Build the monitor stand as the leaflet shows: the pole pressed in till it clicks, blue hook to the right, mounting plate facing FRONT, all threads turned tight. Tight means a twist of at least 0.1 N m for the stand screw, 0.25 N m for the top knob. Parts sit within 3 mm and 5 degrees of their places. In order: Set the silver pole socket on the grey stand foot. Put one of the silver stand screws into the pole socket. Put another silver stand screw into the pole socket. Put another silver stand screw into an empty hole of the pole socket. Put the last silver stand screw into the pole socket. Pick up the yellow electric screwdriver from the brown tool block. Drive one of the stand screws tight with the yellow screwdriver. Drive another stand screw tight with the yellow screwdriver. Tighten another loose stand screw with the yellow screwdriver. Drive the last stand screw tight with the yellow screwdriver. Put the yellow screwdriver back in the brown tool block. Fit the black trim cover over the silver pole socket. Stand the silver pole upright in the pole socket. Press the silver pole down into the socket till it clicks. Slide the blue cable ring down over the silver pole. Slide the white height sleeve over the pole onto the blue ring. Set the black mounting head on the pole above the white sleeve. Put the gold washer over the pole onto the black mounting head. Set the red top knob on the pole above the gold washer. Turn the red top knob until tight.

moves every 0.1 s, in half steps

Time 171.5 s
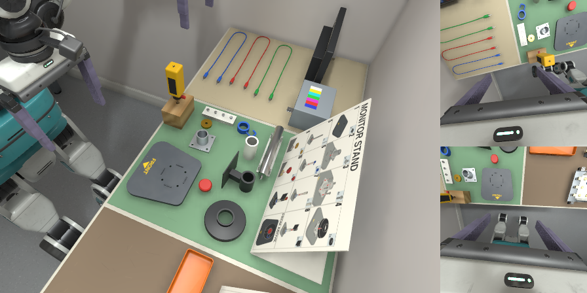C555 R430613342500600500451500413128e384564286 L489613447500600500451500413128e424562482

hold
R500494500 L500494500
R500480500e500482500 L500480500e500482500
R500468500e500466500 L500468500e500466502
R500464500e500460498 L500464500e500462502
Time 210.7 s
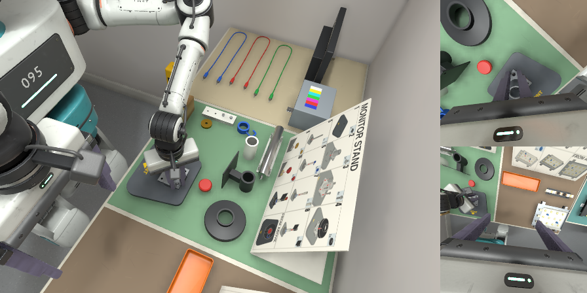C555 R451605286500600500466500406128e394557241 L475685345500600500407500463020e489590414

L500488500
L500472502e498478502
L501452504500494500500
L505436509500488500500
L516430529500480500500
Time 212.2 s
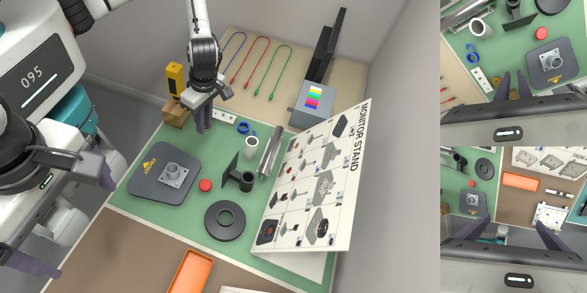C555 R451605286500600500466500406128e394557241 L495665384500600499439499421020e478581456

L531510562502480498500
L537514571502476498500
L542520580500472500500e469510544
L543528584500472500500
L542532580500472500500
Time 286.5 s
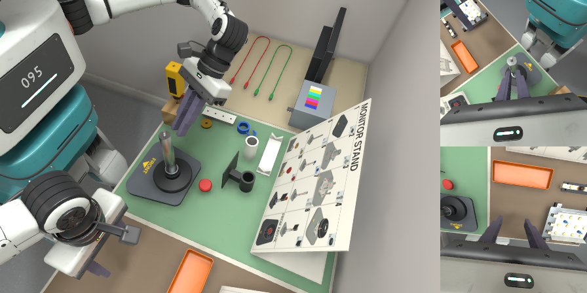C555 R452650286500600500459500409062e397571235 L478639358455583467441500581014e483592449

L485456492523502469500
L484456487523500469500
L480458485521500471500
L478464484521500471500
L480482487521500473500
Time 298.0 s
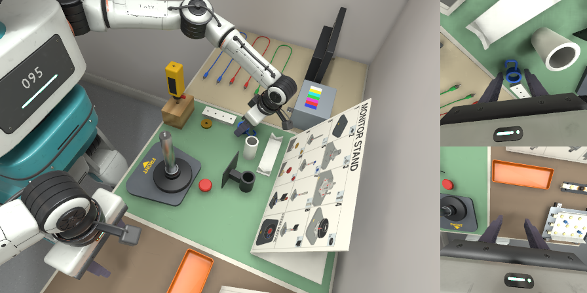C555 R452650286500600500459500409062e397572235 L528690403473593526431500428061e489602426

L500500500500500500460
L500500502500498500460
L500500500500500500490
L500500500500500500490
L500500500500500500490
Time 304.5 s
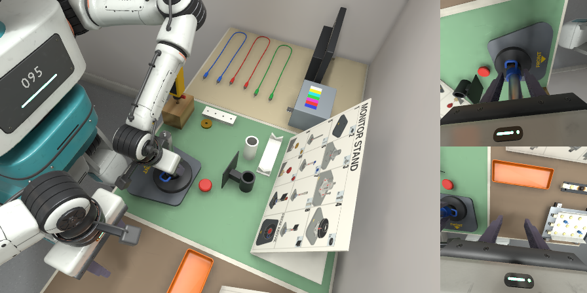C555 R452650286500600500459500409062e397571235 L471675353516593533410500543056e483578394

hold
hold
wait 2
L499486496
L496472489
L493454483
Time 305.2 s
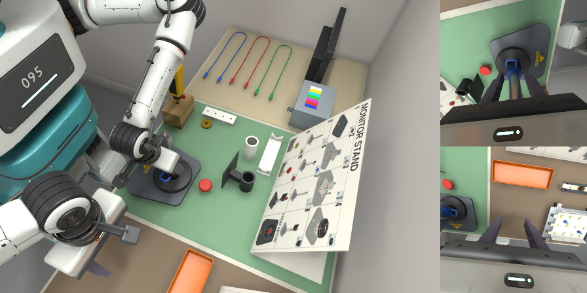C555 R452650286500600500459500409062e397571235 L471671352516593533410500543056e483576393

L491438480500500500503
L492420485498502502500e488454510
L495408491495502503500e490446527
L498400498493500505500e490448537
L502396502493500505500
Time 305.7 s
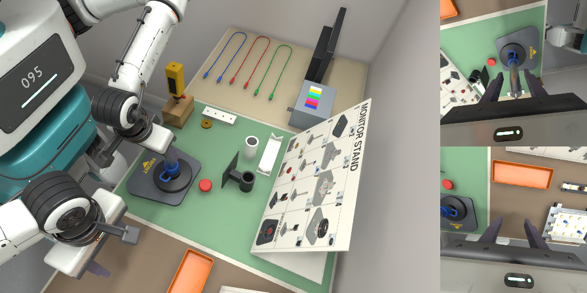C555 R452650286500600500459500409062e397571235 L470647349514595529410500544059e480564398

L505394509493502503500
L510396516493502503500
L518402525493502505500e489464559
L531410535493500505500
L547432548493500503500
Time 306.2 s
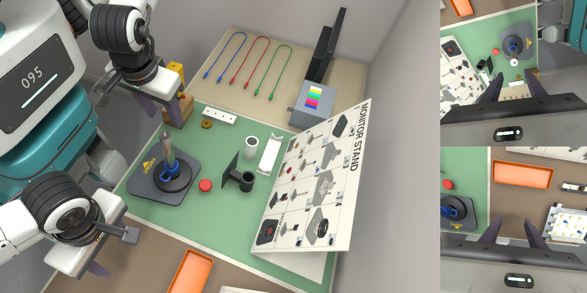C555 R451650286500600500459500409062e397572235 L475620356511597521411500545059e478554414

L562460558493502503500
L575494561493502503500
L580524555493500505500e509532570
L576542545493500503500
L571550536493502503500
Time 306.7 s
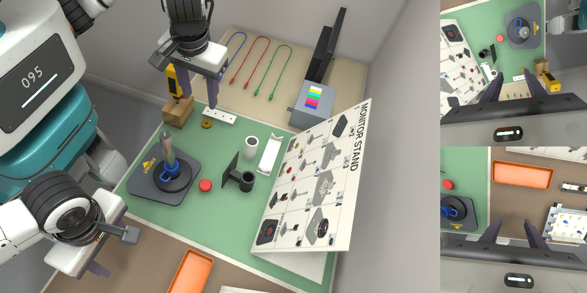C555 R452650286500600500459500409062e397571235 L495623370507599514411500546059e480561434

L570558529493502503500
L573564526493502503500
L574570520494502501500
L574574516494500501500e511540510
L569570511491500503500e510534504
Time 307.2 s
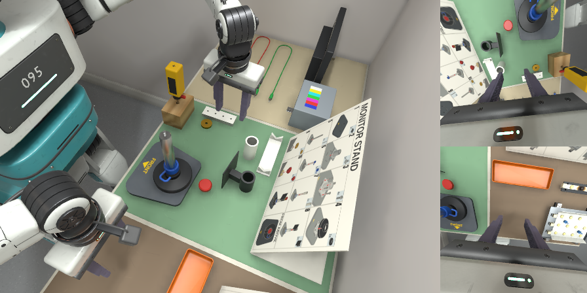C555 R452650286500600500459500409062e397571235 L515642376503600508412499547059e483573440

L562566506491502503500
L557562501494502501500
L551562496494500501500
L546568493494500501500
L542570492494502501500
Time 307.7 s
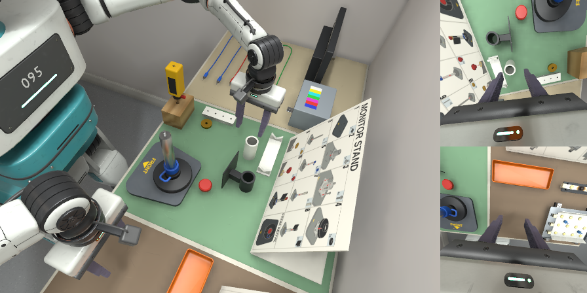C555 R452650286500600500459500409062e397571235 L529660376500600502412499548059e486584437

L525556494496502501500
L509536497
L502516498
hold
hold
L500500500
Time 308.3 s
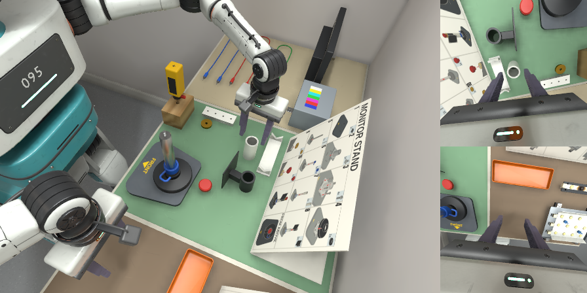C555 R452650286500600500459500409062e397571235 L532667376500600500413500549059e487589435

Le500494498
hold
hold
hold
L500512500
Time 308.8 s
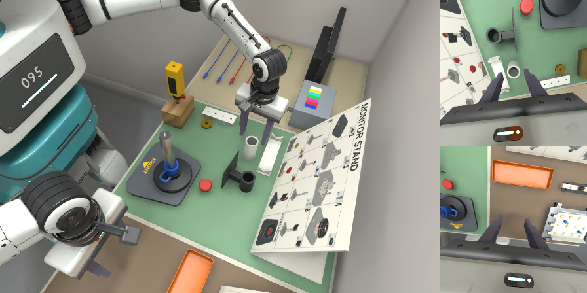C555 R452650286500600500459500409062e397571235 L532667376500600500413500549059e487588435

L500524500
L500540500
L500546500
L500540500
L500526500
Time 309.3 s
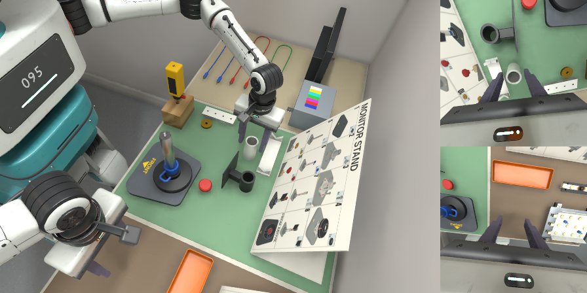C555 R452650286500600500459500409062e397571235 L532676376500600500413500549059e488593434

L500514500
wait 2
L500498500500500500460
L500498500500500500460
L500500500500500500460
hold
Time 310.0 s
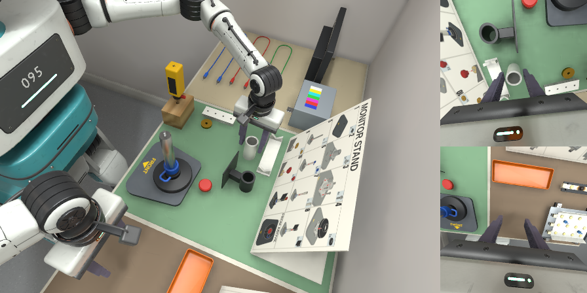C555 R452650286500600500459500409062e397571235 L532678375500600500413500549042e488593434

L500500500500500500460
L500500500500500500490
L500500500500500500490
L500500500500500500490
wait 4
L500488500
L498472500e497480506
L494446497500498500500e497470506
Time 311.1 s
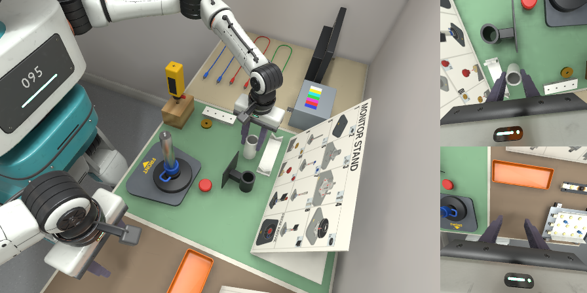C555 R452650286500600500459500409062e397571235 L532675375500600500413500549040e488592434

L487426492e495464507
L476414484500498500500e495460503
L465410478500498500500e493456503
L456412473500498502500e494458497
L448416467500498502500e493460495
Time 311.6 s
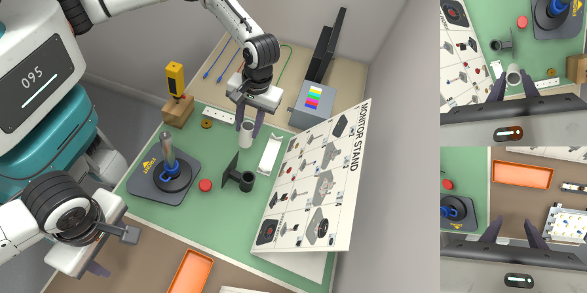C555 R452650286500600500459500409062e397571235 L525655372501600500412501547040e486581436

L443422465e493462491
L441426464500498502500e494464487
L446434469e494466485
L452444472500498500500e494470485
L456452473e495472483
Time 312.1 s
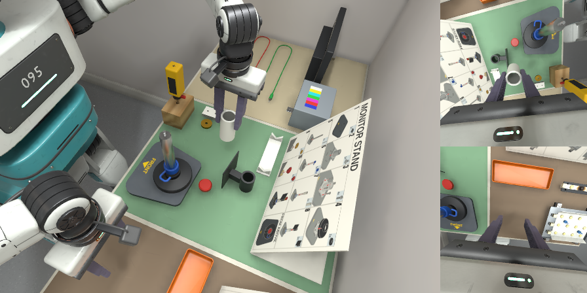C555 R452650286500600500459500409062e397571235 L509633362500600500411500545040e484571433

L454454472500498502500e492472485
L448450471500498502500
L440446468
L431444465500498500500
L427446464
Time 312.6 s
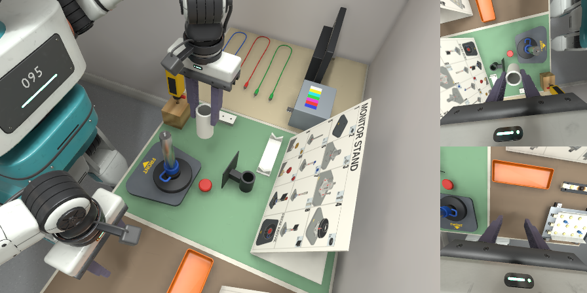C555 R452650286500600500459500409062e397571235 L494619353500600500410500544040e482562427

L425462474
L432480485500498502500e488476488
L450498496
L469508501
L486508502
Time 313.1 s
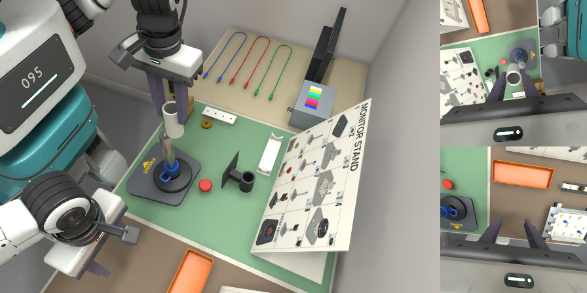C555 R451650286500600500459500409062e397572235 L479614350500600500410500543040e479557424

hold
L500500500
hold
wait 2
L491502507
L480508511
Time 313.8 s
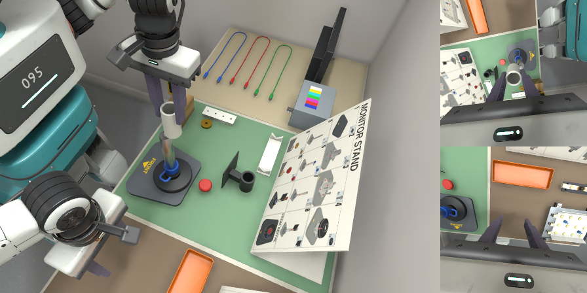C555 R452650286500600500459500409062e397572235 L477615350500600500410500543040e479558425

L471514514
L471520516
L482528509
L493532503
L500528500
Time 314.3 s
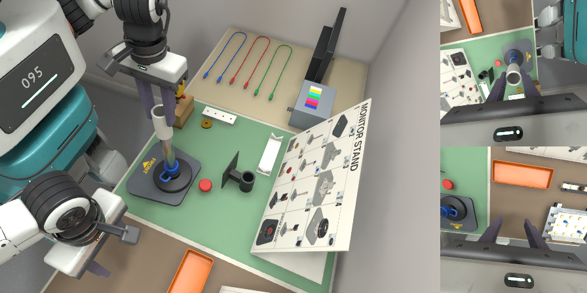C555 R452650286500600500459500409062e397572235 L471622353500600500410500543040e480560428

L500524500e502502498
L500528500
L500540500
L500556500
L500566500
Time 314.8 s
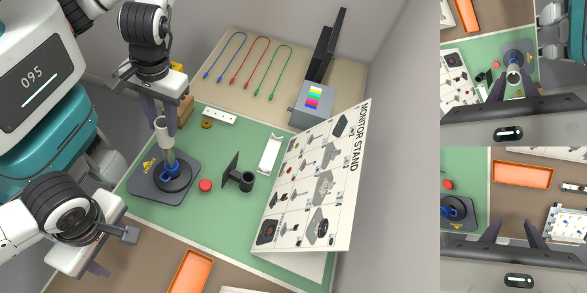C555 R452650286500600500459500409062e397571235 L471632353500600500410500543040e482563428

L500570500
L500570500e509524493
L500570500
L500568500
L500556500
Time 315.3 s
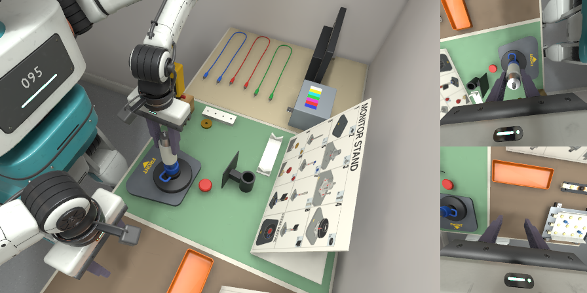C555 R451650286500600500459500409062e397571235 L471650353500600500410500543040e485572426

L500540500
L500526500
L500516500
hold
hold
